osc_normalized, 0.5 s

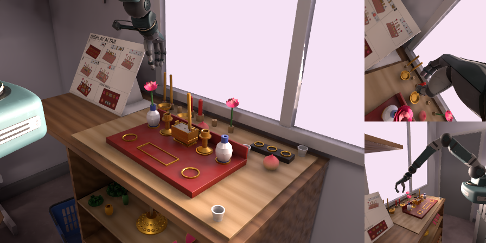R 702 42 233, 3 -4 -100, 99 10 2, 29, tips 15 25 124, 24 69 125, 7 69 125. Base. Camera -196 -553 509, 80 43 -42, 48 -88 1

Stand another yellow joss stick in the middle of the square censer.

[0.608, 0.228, -0.163, 0.052, -0.032, -0.002, 0.55, 0.000, 0.013, 0.001, 0.000, -0.010, -0.003, 0.000, -0.008, -0.002, 0.000, 0.000, 0.000]
